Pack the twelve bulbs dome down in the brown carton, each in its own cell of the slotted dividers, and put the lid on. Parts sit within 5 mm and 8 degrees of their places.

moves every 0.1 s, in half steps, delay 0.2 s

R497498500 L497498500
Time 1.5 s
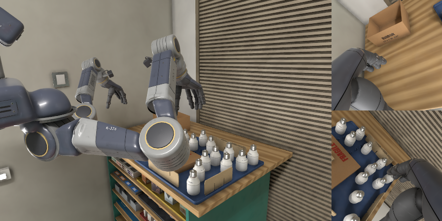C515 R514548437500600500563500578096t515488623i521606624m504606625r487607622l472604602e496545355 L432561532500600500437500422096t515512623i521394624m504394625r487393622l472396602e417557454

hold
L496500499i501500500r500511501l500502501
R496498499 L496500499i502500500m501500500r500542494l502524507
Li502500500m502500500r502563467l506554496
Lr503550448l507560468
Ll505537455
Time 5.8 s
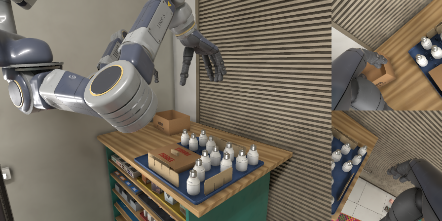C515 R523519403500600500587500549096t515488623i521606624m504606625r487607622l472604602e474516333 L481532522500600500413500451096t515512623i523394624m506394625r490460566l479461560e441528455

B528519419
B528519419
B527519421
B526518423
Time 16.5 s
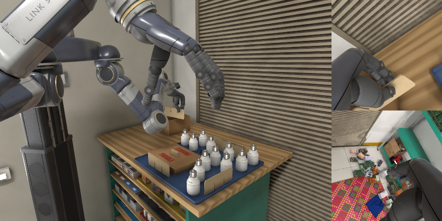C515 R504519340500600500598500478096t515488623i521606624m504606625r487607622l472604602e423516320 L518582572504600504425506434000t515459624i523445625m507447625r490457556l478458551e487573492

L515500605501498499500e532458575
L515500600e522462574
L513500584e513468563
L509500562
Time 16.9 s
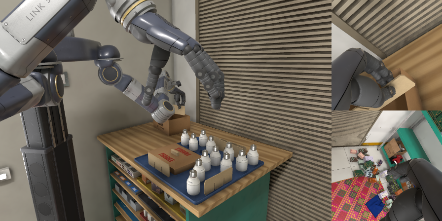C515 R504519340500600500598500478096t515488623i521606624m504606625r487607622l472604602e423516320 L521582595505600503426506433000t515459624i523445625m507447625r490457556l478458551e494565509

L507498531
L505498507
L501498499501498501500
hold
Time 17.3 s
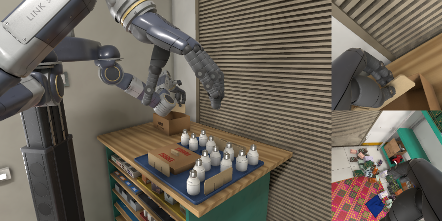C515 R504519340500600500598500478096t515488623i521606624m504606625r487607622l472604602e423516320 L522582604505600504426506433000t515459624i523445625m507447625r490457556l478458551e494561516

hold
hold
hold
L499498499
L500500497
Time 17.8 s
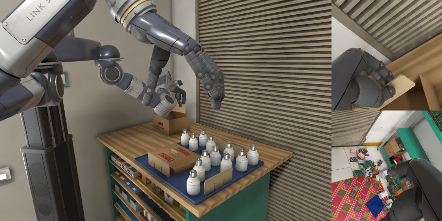C515 R504519340500600500598500478096t515488623i521606624m504606625r487607622l472604602e423516320 L522582604504600504427506432000t515459624i523445625m507447625r490457556l478458551e494561516

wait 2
L497498500
hold
L496506502500504497500
L494522503501510496500
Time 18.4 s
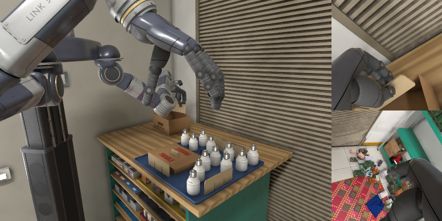C515 R504519340500600500598500478096t515488623i521606624m504606625r487607622l472604602e423516320 L523583603504600504427506432000t515459624i523445625m507447625r490457556l478458551e494561515

L493536502501512499500
L494542500500508500500
L493540496500512500500
L488532492501522499500
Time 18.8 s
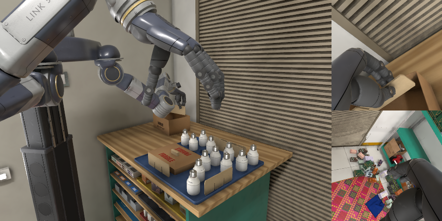C515 R504519340500600500598500478096t515488623i521606624m504606625r487607622l472604602e423516320 L522588604506600505422507437000t515459624i523445625m507447625r490457556l478458551e492565516

L484528491501526499500
L484532491499526499500
L487544494499520499500
L494560497e488514495
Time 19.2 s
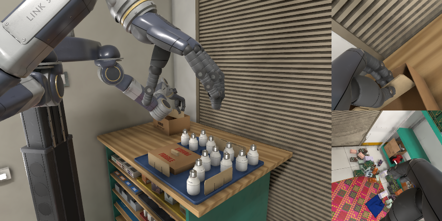C515 R504519340500600500598500478096t515488623i521606624m504606625r487607622l472604602e423516320 L520596602507600504414508450000t516459624i523445625m507447625r490457556l478458551e488568518

L499560499500502500500
L499548499
L497534500
L497526500
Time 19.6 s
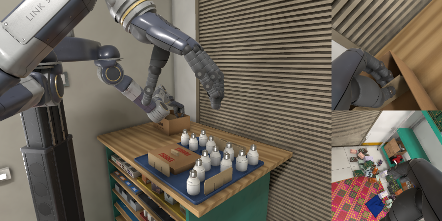C515 R504519340500600500598500478096t515488623i521606624m504606625r487607622l472604602e423516320 L519608601507600503410508456000t515459624i523445625m507447625r490457556l478458551e485571517

L497516500t500492497i500504499m499504498
Lt499500500i500501500m500501500
Lt500501500i500498500m500498500
Lt500502500i500497500m500497500
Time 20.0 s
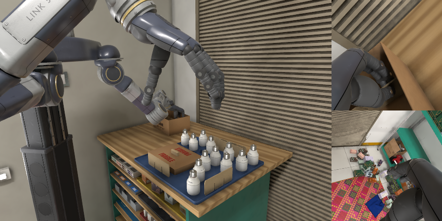C515 R504519340500600500598500478096t515488623i521606624m504606625r487607622l472604602e423516320 L519613601507600503410508456000t515460624i524445625m506446625r490457556l478458551e484572516

Lt500502500i500497500m500497500
hold
Lt500502500i500501500m500498500r500501502l500501501
Li500501500r500502506l501502505
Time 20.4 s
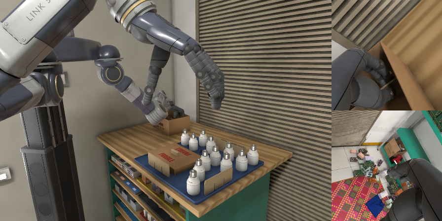C515 R504519340500600500598500478096t515488623i521606624m504606625r487607622l472604602e423516320 L519613601507600503410508456005t515462624i524442625m506443625r490457556l478458551e484572516

Lr500501504l500501504
Lt500501500i500499500r500503504l500501503
Lr500502504l500500502
hold
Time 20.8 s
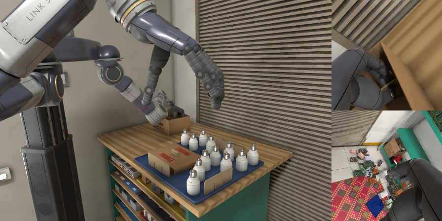C515 R504519340500600500598500478096t515488623i521606624m504606625r487607622l472604602e423516320 L519613601507600503410508456006t515464624i524443625m506442625r490459561l478460555e484572516

Ll501500502
Lr500500502
Lr500499502l500500502
Lt500503500i500497500m500498500
hold
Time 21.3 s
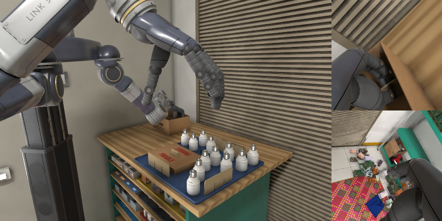C515 R504519340500600500598500478096t515488623i521606624m504606625r487607622l472604602e423516320 L519613601507600503410508456008t515464624i524442625m506442625r490460565l479460558e484572516

Li500498500m500498500l501501501
hold
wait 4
L500472500
L500442500
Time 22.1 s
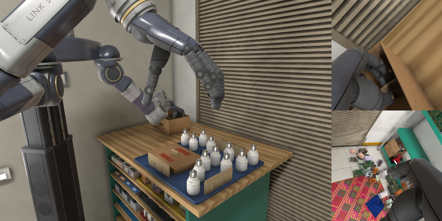C515 R504519340500600500598500478096t515488623i521606624m504606625r487607622l472604602e423516320 L519613601507600503410508456013t515467624i524439625m506439625r490460566l479461560e484572516

L499416499
L502402491501500501500e527470506
L518416465503498503500e527480476
L538442437507494504500
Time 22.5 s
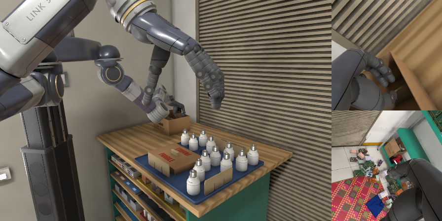C515 R504519340500600500598500478096t515488623i521606624m504606625r487607622l472604602e423516320 L519599601507600503410508456013t515467624i524439625m506439625r490460566l479461560e488568517

L549470415509494505500
L555490406510494507500
L556498405510492507500
L556500405510492507500
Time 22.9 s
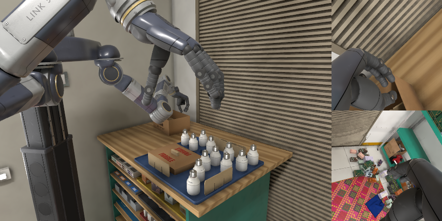C515 R504519340500600500598500478096t515488623i521606624m504606625r487607622l472604602e423516320 L528588587504599509412508453013t515467624i524439625m506439625r490460566l479461560e489571502

L556500405510492507500e479514425
L556500405510494507500
L556500405509494508500
L557500406509492508500
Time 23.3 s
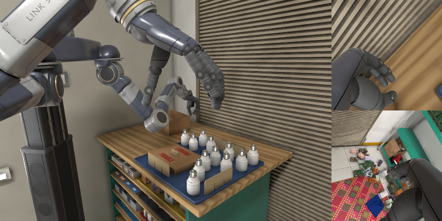C515 R504519340500600500598500478096t515488623i521606624m504606625r487607622l472604602e423516320 L540588566498598518415508448013t515467624i524439625m506439625r490460566l479461560e483575485

L557500406510492507500
L557500406509494508500
L557502406509494508500
L553510411509492508500
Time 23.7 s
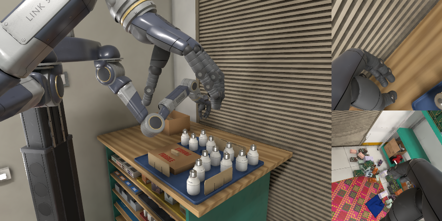C515 R504519340500600500598500478096t515488623i521606624m504606625r487607622l472604602e423516320 L553589545491596525417507444013t515467624i524439625m506439625r490460566l479461560e481574475

L542540430507494507500
L527568455504496504500
L510572480
L501558496e486510501
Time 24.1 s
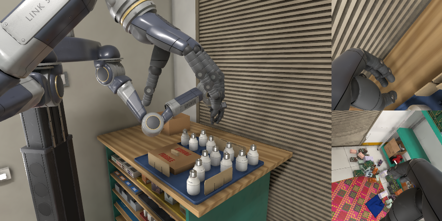C515 R504519340500600500598500478096t515488623i521606624m504606625r487607622l472604602e423516320 L563594527484594531419506441013t515467624i524439625m506439625r490460566l479461560e480573472

L499534501
hold
hold
hold
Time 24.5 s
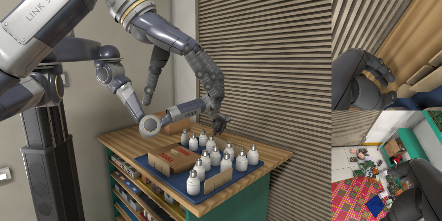C515 R504519340500600500598500478096t515488623i521606624m504606625r487607622l472604602e422516320 L564605526484594531420506440013t515467624i524439625m506439625r490460566l479461560e478575472

L497500503
hold
L496500504
hold
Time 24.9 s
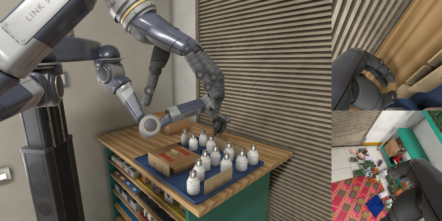C515 R504519340500600500598500478096t515488623i521606624m504606625r487607622l472604602e423516320 L564605526484594531420506441013t515467624i524439625m506439625r490460566l479461560e478575472

hold
hold
L499518501
L499536501
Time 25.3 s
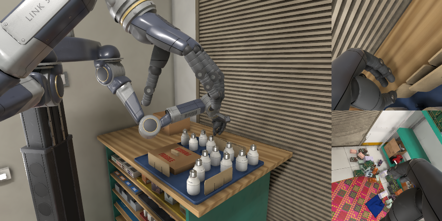C515 R504519340500600500598500478096t515488623i521606624m504606625r487607622l472604602e423516320 L564605526484594531420506441013t515467624i524439625m506439625r490460566l479461560e478575472

L497540503
L497534503
L497520503
L499506501
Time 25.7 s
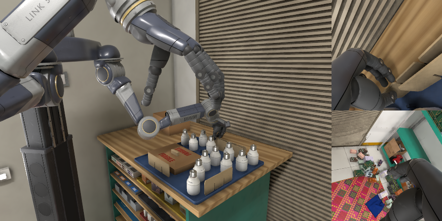C515 R504519340500600500598500478096t515488623i521606624m504606625r487607622l472604602e423516320 L564613526484594531420506441013t515467624i524439625m506439625r490460566l479461560e476577473

hold
Lt500495500i500504500m500504500
Li500505500m500505500
Lt500495500i500505500m500505500
Lt500495500i500506500m500506500
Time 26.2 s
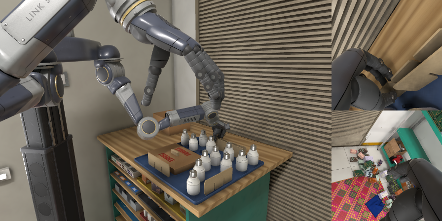C515 R504519340500600500598500478096t515488623i521606624m504606625r487607622l472604602e423516320 L564614526484594531420506441009t515465625i524441626m506441626r490460566l479461560e476577474

Lt500495500i500505500m500506500
Lt500499499i500503499m500501499
Lt501492497i499503498m499503498r500500499l500500499
Lt502485494i498505497m499505496r500500497l500500497
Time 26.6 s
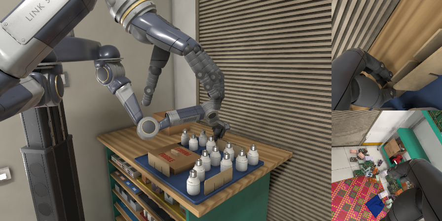C515 R504519340500600500598500478096t515488623i521606624m504606625r487607622l472604602e423516320 L564614526484594531420506441000t515462625i524447626m507447626r490460566l479461560e476577474

Lt502482493i498507497m499508496
Lr500500497l501500497
L499494501t502484494r500500497l501499497
L499472501r500500497
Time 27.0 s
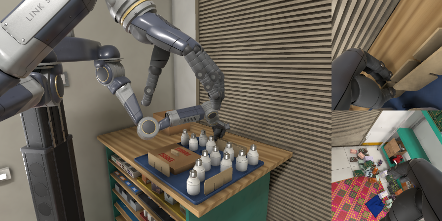C515 R504519340500600500598500478096t515488623i521606624m504606625r487607622l472604602e423516320 L564614526484594531420506441000t515460624i524446625m506447625r490460563l479461557e476577474

L499446501r500500497l500500498
L499418501i498508497r500500497l500500498
L497400503
L496392504e533464481
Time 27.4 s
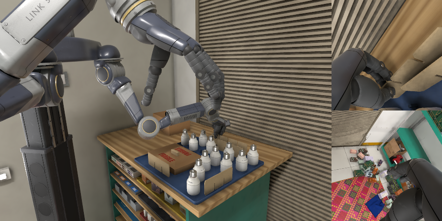C515 R504519340500600500598500478096t515488623i521606624m504606625r487607622l472604602e423516320 L564606526484594531420506441000t515460624i524446625m506447625r490460560l479460554e478575472

L489398512r500499498l500499499e533464484
L469428537e518482498
L447460565500498500500
L435484581500496500500r499499499l500499499
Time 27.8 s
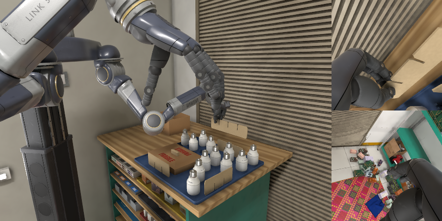C515 R504519340500600500598500478096t515488623i521606624m504606625r487607622l472604602e423516320 L563584528484594531420506441000t515460624i523447625m506447625r491459557l479460552e484569470

L432498587
L432504587500498500500
L431504586500498500500t501485494r500498499
L431502586500496500500
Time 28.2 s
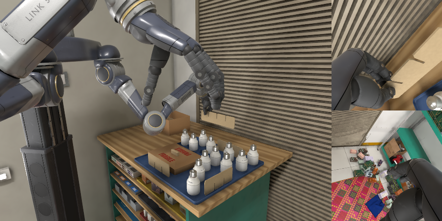C515 R504519340500600500598500478096t515488623i521606624m504606625r487607622l472604602e422516320 L549581545484594530421506439000t515460624i523446625m506447625r490459556l478459551e482573475

L429502584
L429504584501498501500e507504531
L431504586500498500500
L432502584500496500500
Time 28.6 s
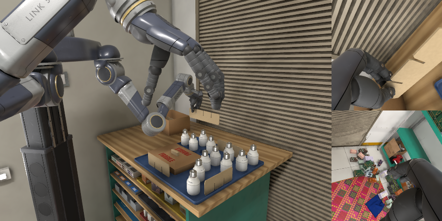C515 R504519340500600500598500478096t515488623i521606624m504606625r487607622l472604602e423516320 L534581563483594530422506438000t515460624i523447625m506447625r490457556l478458551e483575482

L431502586
L431504586500498500500
L429502584
L431502583501498499500
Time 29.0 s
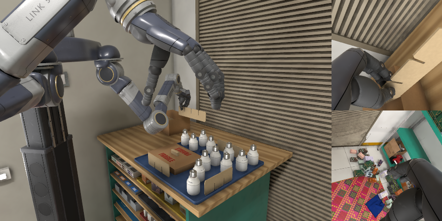C515 R504519340500600500598500478096t515488623i521606624m504606625r487607622l472604602e423516320 L519582582482594530423506436000t515460624i523447625m506447625r490457556l478458551e485575493

L432504584501496499500
L431502586e510480563
L429502584500498500500e509478567
L431502583500496500500e502480569
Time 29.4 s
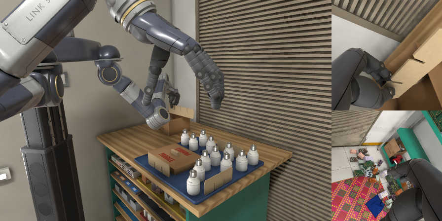C515 R504519340500600500598500478096t515488623i521606624m504606625r487607622l472604602e423516320 L504583601482594529425506435000t515460624i523447625m506447625r490457556l478458551e488572507

L435502578e495480568
L447500565e493482558
L459502549
L477500525503498500500
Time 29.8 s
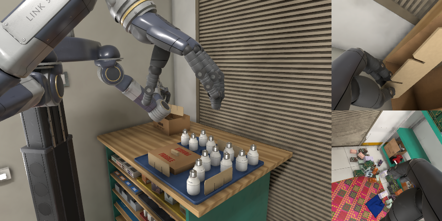C515 R504518340500600500598500478096t515488623i521606624m504606625r487607622l472604602e423516320 L490583618481594529426506433000t515460624i523447625m506447625r490457556l478458551e487567522

L492498506
L499498499
L499498499500500500500
L497502500
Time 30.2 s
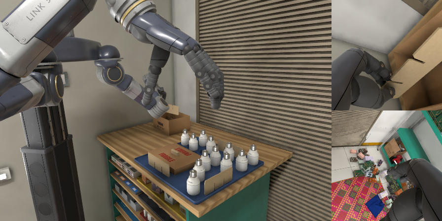C515 R504519340500600500598500478096t515488623i521606624m504606625r487607622l472604602e423516320 L486584623481594529426506433000t515460624i523447625m506447625r490457556l478458551e486566525

L496516502500504497500
L497532503500506494500
L499538504498506496500
L500540503499508499500
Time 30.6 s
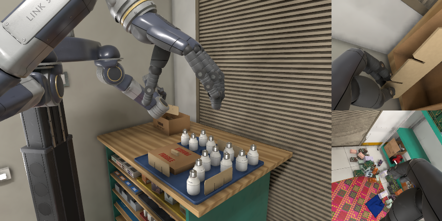C515 R504519340500600500598500478096t515488623i521606624m504606625r487607622l472604602e423516320 L486586623483594530425507434000t515460624i523447625m506447625r490457556l478458551e485568524

L505534507500516500500
L509530508500526500500
L510530509501528499500
L509538508500522497500
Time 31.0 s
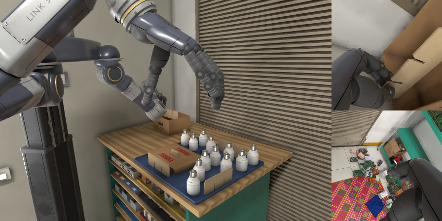C515 R504519340500600500598500478096t515488623i521606624m504606625r487607622l472604602e423516320 L487594625487594530419507442000t515460624i523447625m506447625r490457556l478458551e482570526

L504552504499512499500e490506502
L500562500500504500500e491512492
L499554499
L497540500
